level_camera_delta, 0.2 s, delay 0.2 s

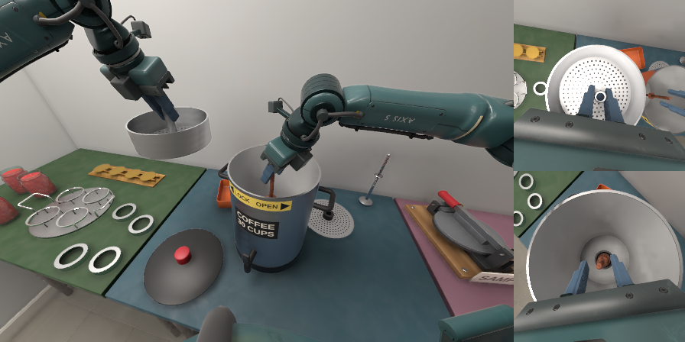R 38 266 351, -29 91 30, 70 -1 71, 40. L -206 140 413, 15 89 42, 94 0 -34, 18. Base. Head -10 36. Camera 544, 0 59 81, 100 0 0

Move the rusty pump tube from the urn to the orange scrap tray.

R500517500500500500500 L500500500500500500483 B500500500 E500500
